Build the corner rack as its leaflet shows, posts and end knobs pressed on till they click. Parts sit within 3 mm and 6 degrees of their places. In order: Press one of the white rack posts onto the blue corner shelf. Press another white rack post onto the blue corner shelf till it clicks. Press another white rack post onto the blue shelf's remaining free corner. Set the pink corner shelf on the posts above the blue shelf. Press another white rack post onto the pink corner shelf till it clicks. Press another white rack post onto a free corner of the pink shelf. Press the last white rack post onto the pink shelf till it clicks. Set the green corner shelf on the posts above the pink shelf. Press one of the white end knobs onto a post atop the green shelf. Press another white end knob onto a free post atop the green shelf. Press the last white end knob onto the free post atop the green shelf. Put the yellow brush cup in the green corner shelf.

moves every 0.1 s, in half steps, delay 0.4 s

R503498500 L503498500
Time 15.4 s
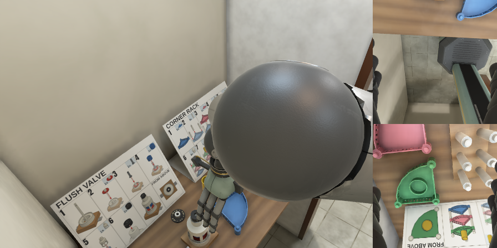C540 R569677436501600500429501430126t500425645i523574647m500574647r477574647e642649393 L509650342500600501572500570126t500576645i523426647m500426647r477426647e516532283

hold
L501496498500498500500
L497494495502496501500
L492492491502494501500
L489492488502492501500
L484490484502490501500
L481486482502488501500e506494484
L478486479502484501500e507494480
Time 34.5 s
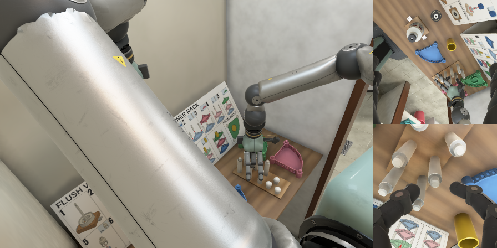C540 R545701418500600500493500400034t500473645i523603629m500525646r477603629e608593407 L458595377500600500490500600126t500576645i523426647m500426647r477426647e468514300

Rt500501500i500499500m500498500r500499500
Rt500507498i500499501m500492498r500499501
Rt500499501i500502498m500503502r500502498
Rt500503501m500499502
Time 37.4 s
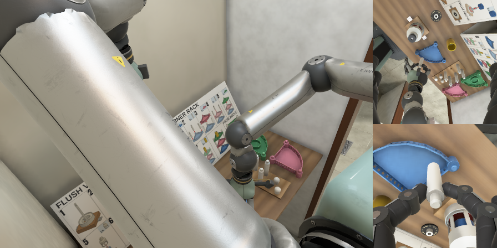C540 R524696363501600500497500400013t500484644i523577645m500515646r477577645e581595398 L458595376500600500490500600126t500576645i523426647m500426647r477426647e468514300

hold
hold
hold
hold
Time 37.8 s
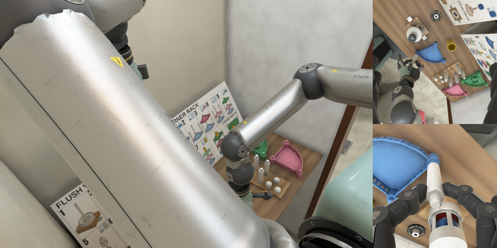C540 R523697358501600500498500400013t500484644i523577645m500515646r477577645e577597396 L458595376500600500490500600126t500576645i523426647m500426647r477426647e468514300

R503498500
hold
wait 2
R500508503499500502500
R499516504496500502500
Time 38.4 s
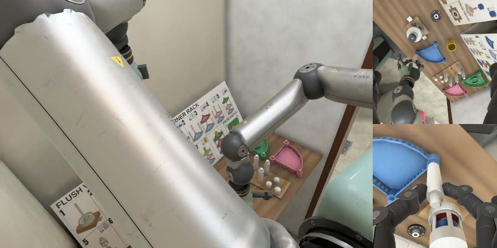C540 R523697358501600500498500400013t500484644i523577645m500515646r477577645e578597396 L458595376501600500490500600126t500576645i523426647m500426647r477426647e468514300

R500518503496500502500
R500516500
R501516498
R503516497
R503518497
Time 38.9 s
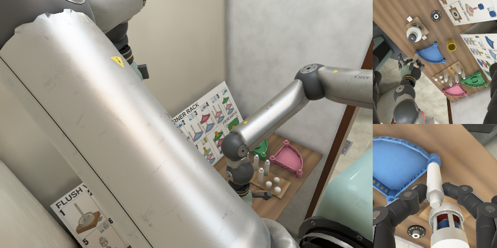C540 R522700359500600498498498400013t500484644i523577645m500515646r477577645e579599396 L458595376501600500490500600126t500576645i523426647m500426647r477426647e468514300

R503518500
R503522500t500522490
R504524498t500523489m500463478
R504526498t500524488m500461477
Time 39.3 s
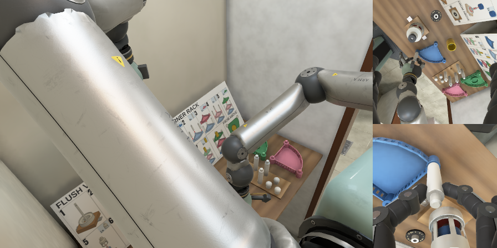C540 R522703359499600497498497400013t500484644i523577645m500515646r477577645e579600396 L458595376500600500490500600126t500576645i523426647m500426647r477426647e468514300

Rt500526487m500459475
R504516498t500527486m500457473
R504504498t500528485m500456471
R504494498
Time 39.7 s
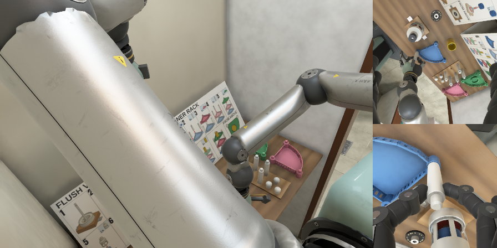C540 R522704359499600498498498400013t500485643i523577645m500515645r477577645e579601395 L458594376500600500491500600126t500576645i523426647m500426647r477426647e468514301

R504486498
R503486497
R503490497
Rt500528485m500458472
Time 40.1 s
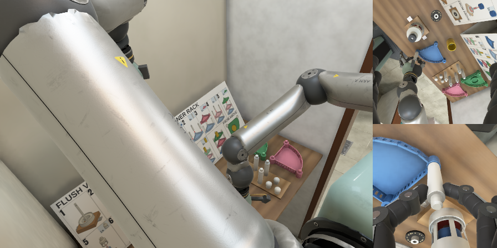C540 R522704359499600497498497400013t500485643i523577645m500515645r477577645e579601396 L458595377500600500490500600126t500576645i523426647m500426647r477426647e468514301

hold
hold
Rt500527485m500458473
hold
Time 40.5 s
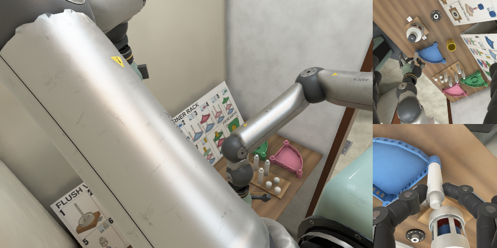C540 R522702359499600497498497400013t500485643i523577645m500515645r477577645e579600396 L458595376500600500490500600126t500576645i523426647m500426647r477426647e468514300

hold
R503504497
R501510498500500500500t500521490m500467482
Rt500507498m500488496
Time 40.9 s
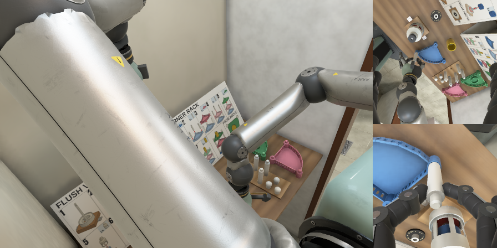C540 R522702359500600497498497400013t500485643i523577645m500515645r477577645e579600396 L458595377501600500490500600126t500576645i523426647m500426647r477426647e468514300

Rt500499500m500499500
Rm500500499
Rt500499499m500500499
Rm500500499
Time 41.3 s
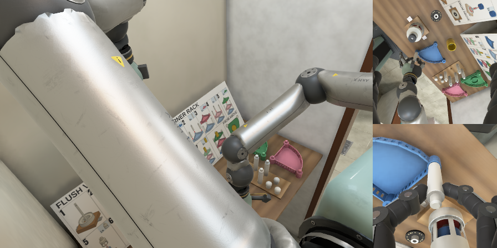C540 R522703359500600497498497400013t500484643i523577645m500515646r477577645e579601396 L458595376500600500490500600126t500576645i523426647m500426647r477426647e468514300

Rt500497500i500502499m500502500r500502499
Rt500496500m500503500
Rt500497500m500503500
Ri500508496r500508496
R504496498t500497501i500513493m500503501r500513493
R504484498t500495501i500518489m500504500r500518489
R503470500i500515490r500515490
R509452511500498500500i500511492m500503500r500511492e506466515
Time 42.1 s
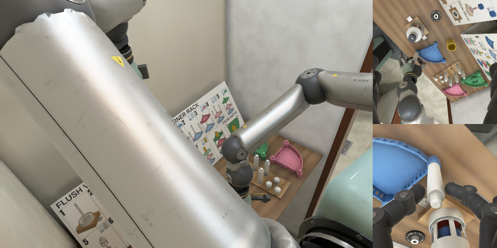C540 R522703359500600497498497400024t500479644i523579644m500520646r477579644e579601396 L458595376500600500490500600126t500576645i523426647m500426647r477426647e468514300

R518440525500494500500i500506495r500506495e513442524
R533450548500488500500e530436530
R547468568501486498500i500502498r500502498e551448532
R555486580503484500500e566468530
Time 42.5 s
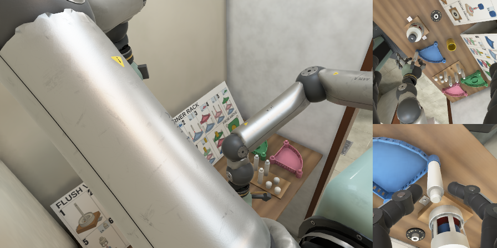C540 R523699359500600497498497400031t500475644i523597633m500524646r477597633e580597398 L458595376501600500490500600126t500576645i523426647m500426647r477426647e468514300

R557500587503482500500e570478525
R557510587502482501500e573492519
R554514585502482501500e569500514
R556518583503482500500e560502509
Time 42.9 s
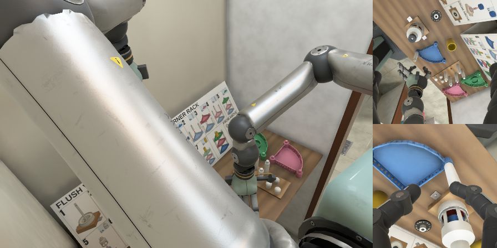C540 R530690371500600498507498400033t500474644i523602629m500525646r477602629e590585405 L458595376501600500490500600126t500576645i523426647m500426647r477426647e468514300

R556518583503482500500
R551520579503484500500
R547522571503486500500
R533520548
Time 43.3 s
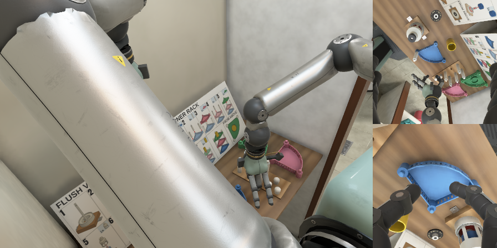C540 R542692391500600499521499402033t500474644i523602629m500525646r477602629e606584408 L458595377500600500490500600126t500576645i523426647m500426647r477426647e468514300

R518516525
R508508509
hold
hold
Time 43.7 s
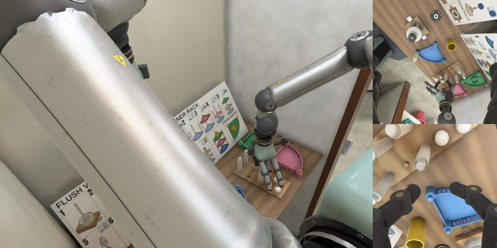C540 R553697408500600500532500405033t500474644i523602629m500525646r477602629e615584409 L458595377500600500490500600126t500576645i523426647m500426647r477426647e468514300

hold
hold
hold
R501510498500498500500
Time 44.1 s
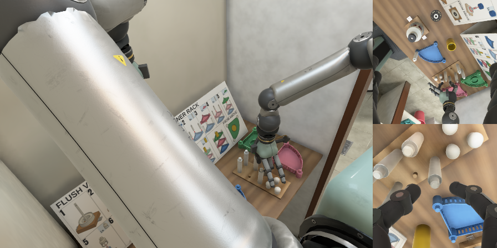C540 R555699410500600500532500405033t500474644i523602629m500525646r477602629e616585409 L458595377500600500490500600126t500576645i523426647m500426647r477426647e468514300

R500524500
R500534497
R500536497t500501500m500499500
R500528497t500502500m500496499
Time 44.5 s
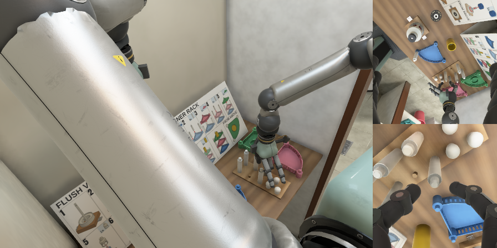C540 R555700410500600500532500405033t500474644i523602629m500525646r477602629e615585408 L458595377500600500490500600126t500576645i523426647m500426647r477426647e468514300

R500518497t500509498i500497503m500485496r500497503
R501508498t500501500i500501500m500499500r500501500
Rt500507499i500498502m500491498r500498502
Rt500497501i500501499m500506502r500501499
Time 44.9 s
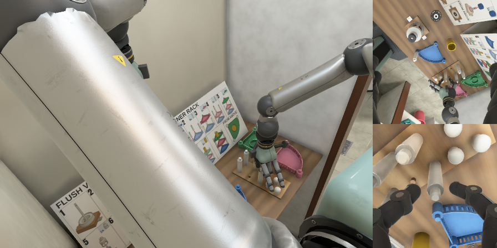C540 R554707410500600500533500405032t500475644i523602629m500524646r477602629e613590408 L458595377500600500490500600126t500576645i523426647m500426647r477426647e468514300

Rt500499501m500502502
Rt500502501m500500502
Rm500497501
Rt500504500m500495500
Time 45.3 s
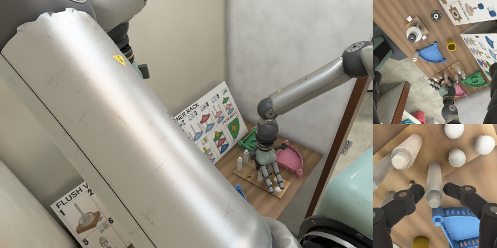C540 R554709410500600500533500405019t500480644i523600632m500516645r477600632e613590407 L458595377500600500490500600126t500576645i523426647m500426647r477426647e468514300

Rt500505500m500496500
Rt500505498i500502498m500491496r500502498
Rt500517493i500499500m500473487r500499500
Rt500526486i500497503m500460475r500497503
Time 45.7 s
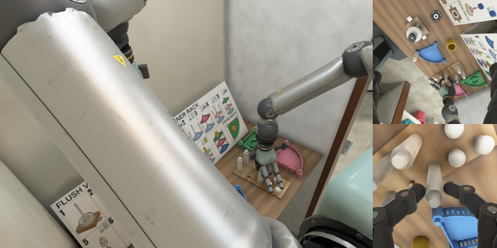C540 R554709410500600500532500405019t500481645i523600632m500517647r477600632e613590407 L458595377500600500490500600126t500576645i523426647m500426647r477426647e468514300

R500496497t500525487i500495504m500463477r500495504
R500486497i500495504m500464479r500495504
R500472497t500523489i500495504m500465480r500495504
R490458494i500495503r500495503e493476505
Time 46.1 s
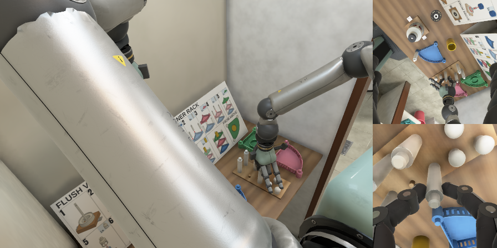C540 R554709410500600500532500405013t500483644i523597634m500514646r477597634e613590407 L458595377500600500490500600126t500576645i523426647m500426647r477426647e468514300

R476452485500502500500e481474505
R451458472500504500500i500497502m500466480r500497502e460482501
R428466461500506500500i500495503r500495503
R415474455500508500500
